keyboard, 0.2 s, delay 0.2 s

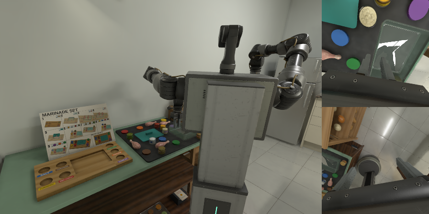R 680 223 1178, 0 100 0, 98 0 -21, 110. L 140 527 1183, 0 100 0, 80 0 60, 28. Base. Camera 1402, 1 30 95, 100 -3 0

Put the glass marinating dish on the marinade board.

L> f18
